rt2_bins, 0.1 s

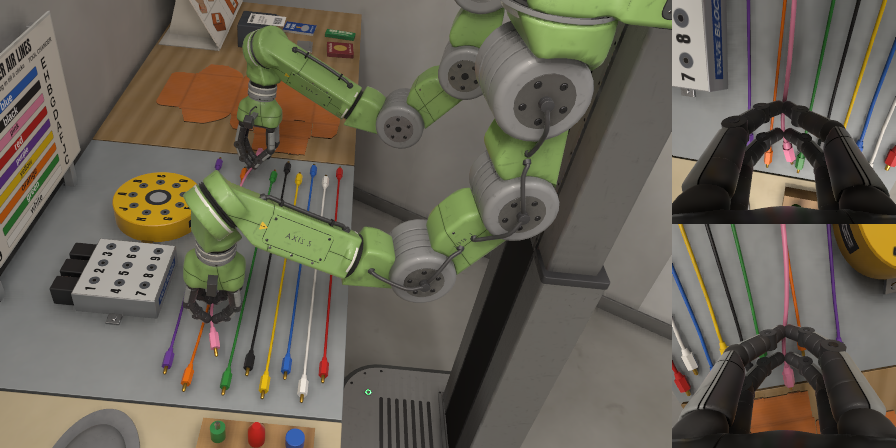R 479 -248 63, 7 13 -99, 99 -14 5, 0, tips 18 -3 147, 18 7 148, -18 8 148, -18 -7 148. L 481 198 68, 10 -14 -99, -99 -10 -9, 0, tips 18 4 147, 18 -7 148, -18 -7 148, -18 8 148. Base. Camera 306 867 839, -2 -76 -64, -99 -5 9

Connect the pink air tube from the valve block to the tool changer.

0 131 129 134 138 123 118 255 128 128 128 128 128 128 128 128 128 128 128 128 133 125 135 119 122 134 255 128 128 128 128 128 128 128 128 128 128 128 128 128 128 128
